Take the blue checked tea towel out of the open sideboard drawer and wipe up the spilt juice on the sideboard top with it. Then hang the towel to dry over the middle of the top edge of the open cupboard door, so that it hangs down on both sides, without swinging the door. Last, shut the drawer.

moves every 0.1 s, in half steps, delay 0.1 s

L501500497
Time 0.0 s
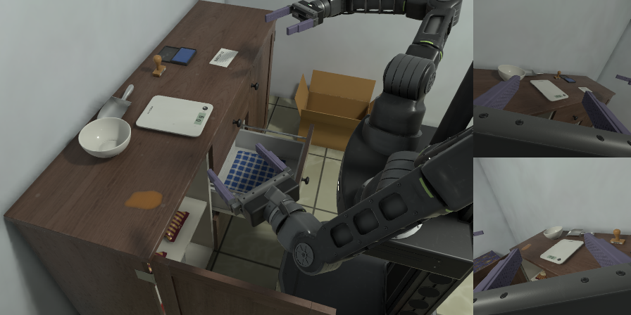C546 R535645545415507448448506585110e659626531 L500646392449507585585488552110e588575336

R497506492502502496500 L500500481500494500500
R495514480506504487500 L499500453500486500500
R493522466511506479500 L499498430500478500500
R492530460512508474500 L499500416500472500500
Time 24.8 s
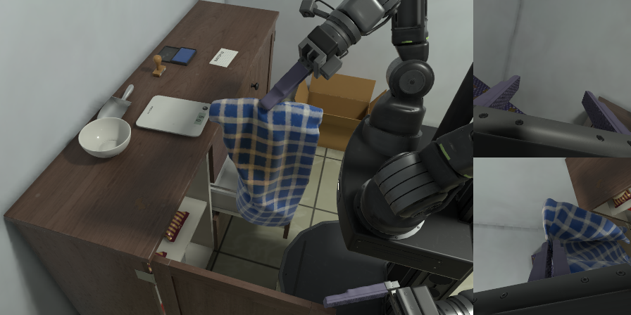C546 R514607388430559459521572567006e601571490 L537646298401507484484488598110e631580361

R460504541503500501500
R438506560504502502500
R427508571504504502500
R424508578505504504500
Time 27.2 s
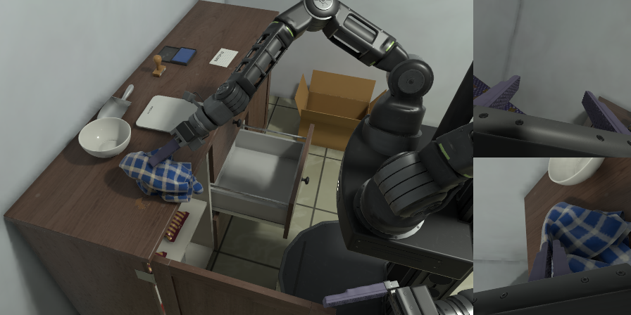C546 R445684422423559475522561576006e554609495 L537646299402507484484488598110e631580361

R472564451
R476548458
R481534469
R492518484
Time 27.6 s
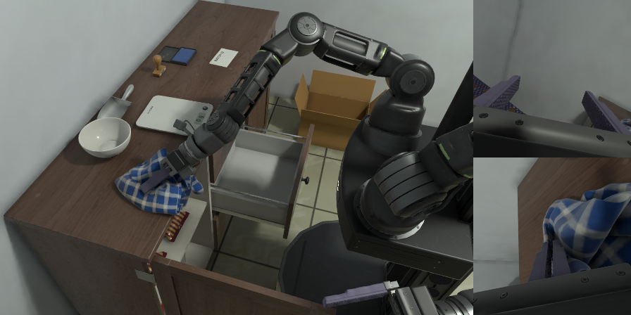C546 R439698411423558475522561576006e545624485 L537646298402507484484488598110e631580361

R500506496
hold
hold
hold
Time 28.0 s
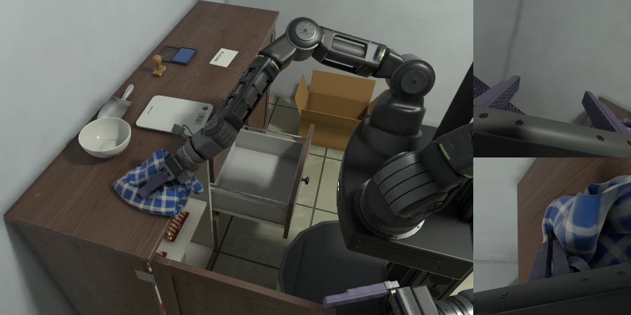C546 R438698411423558475522561576006e545625484 L537646299401507484484488598110e631580361

R483502487
R467502473
R467502459
R479498452
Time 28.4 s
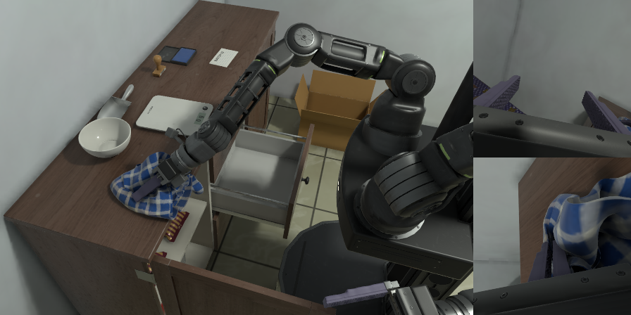C546 R433699405423559475522561576006e543628476 L537646298402507484483488598110e631580361

R502496450
R520498457
R533498489
R539498525
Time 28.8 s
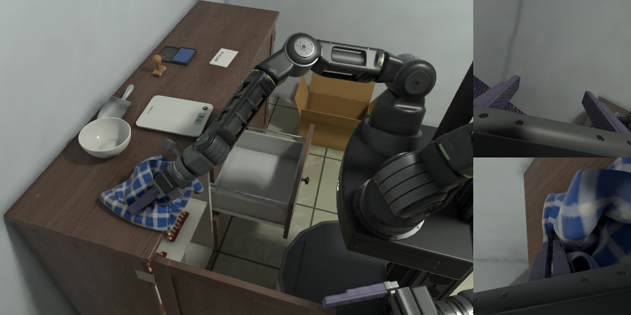C546 R436699397423558475522561576006e542628472 L537646298401507484484488598110e631580361

R530498548
R513498555
R490498549
R470500531
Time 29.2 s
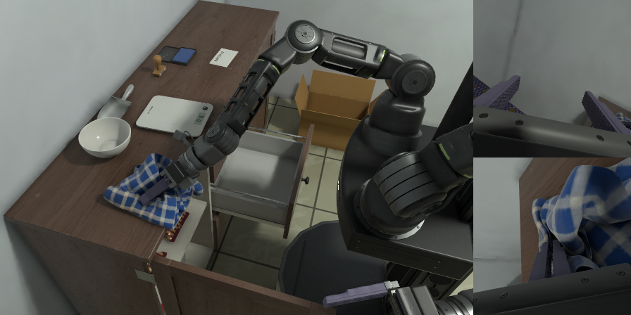C546 R440698406423558475522562576006e544625481 L537646298401507484484488598110e631580361

R465500496
R469498465
R481498451
R498498447
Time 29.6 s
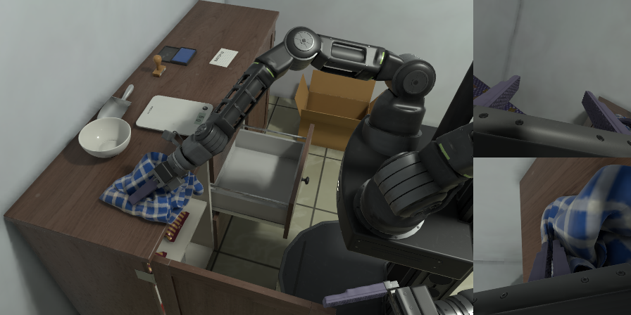C546 R432699402423559475522561576006e542628473 L537646298401507484484488598110e631580361

R521498466
R539498490
R539498521
R529498546
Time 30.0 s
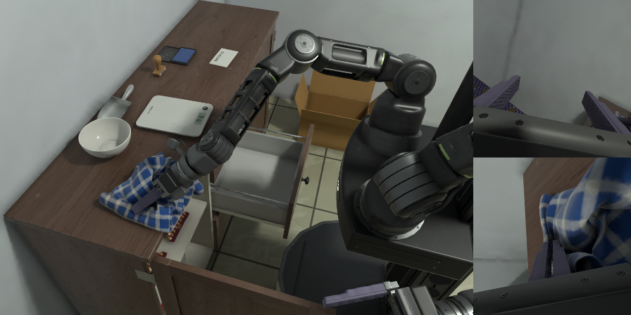C546 R438698399423558475522561576006e543626475 L537646298401507484484488598110e631580361

R512500556 L501498502
R496500550
R486500511
R480500472
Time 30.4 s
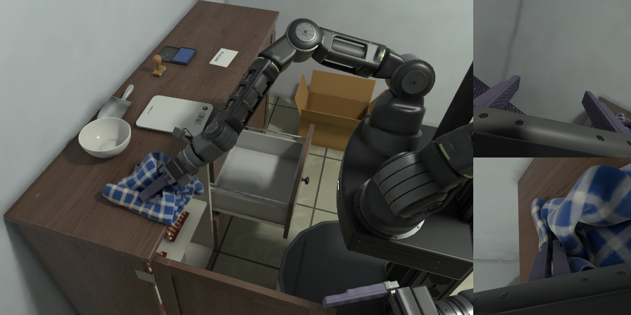C546 R438698407423559475522562576006e544625481 L537646299401507484484488598110e631580361

R480498449
R482498445
R486498450
R488498458
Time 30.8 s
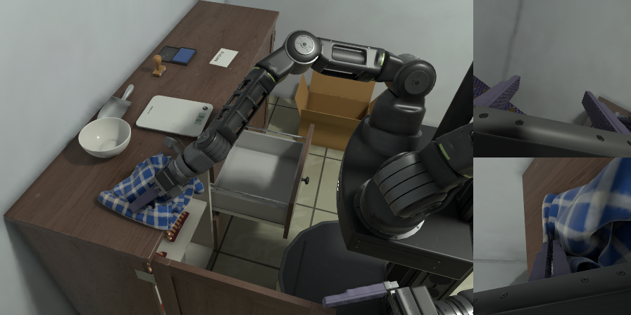C546 R434699396423559475522561576006e542629470 L537646298401507484484488598110e631580361

R494498475
hold
hold
hold
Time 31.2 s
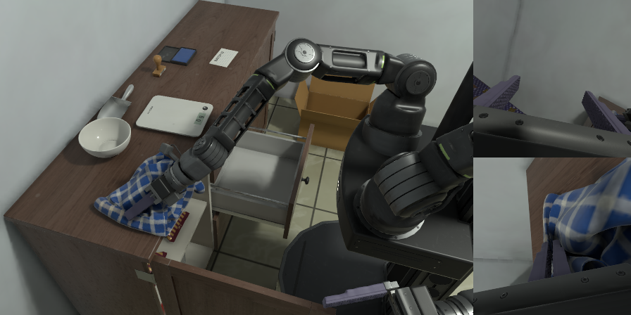C546 R433698393423559475522561576006e542630466 L537646298401507484484488598110e631580361

hold
hold
hold
R502500499
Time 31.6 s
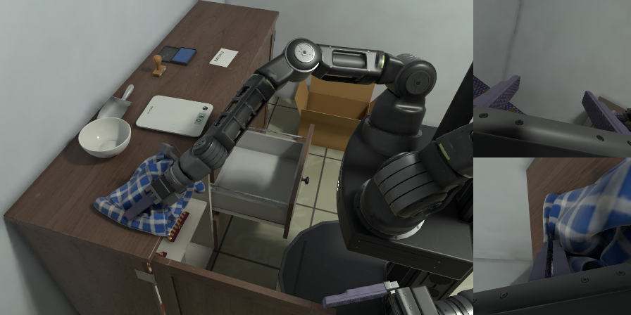C546 R433699393423559475522561576006e542630466 L537646298401507484484488598110e631580361

hold
hold
hold
R507474503
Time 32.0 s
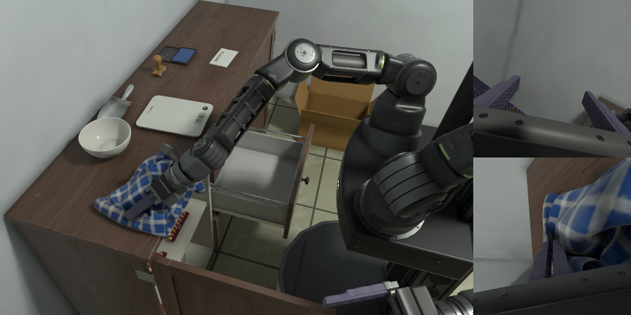C546 R433699393423559475522561576006e542630466 L537646298401507484484488598110e631580361

R511444503497500499500
R514420503496500500500
R517406504494500499500
R518398506
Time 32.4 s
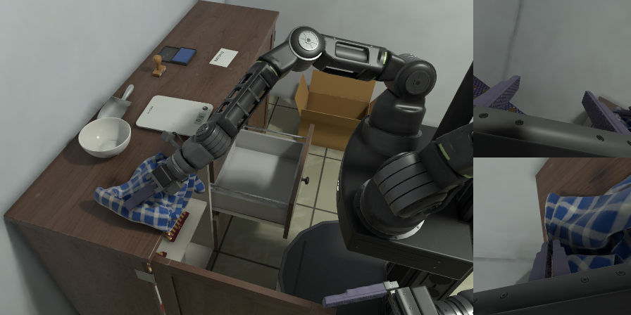C546 R436683393423558474522563574006e544621471 L537646298401507484484488598110e631580361

R518396506496500500500
R518398503494500499500
R518398506494500499500
R518396506494500499500
